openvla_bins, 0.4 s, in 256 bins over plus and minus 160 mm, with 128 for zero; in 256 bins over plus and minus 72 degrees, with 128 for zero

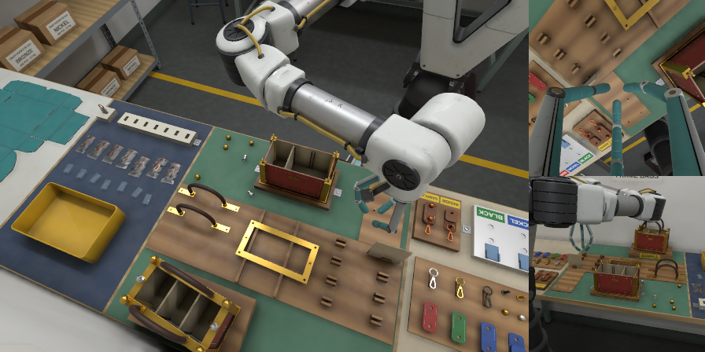R 244 85 633, 2 50 86, 4 -86 50, 25, tips 0 -19 199, 16 9 199, -16 9 199. Base. Camera 740, -4 -52 -86

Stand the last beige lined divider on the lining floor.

156 157 121 129 140 146 36 128 128 128 128 128 128 128 128 128 128 128 128
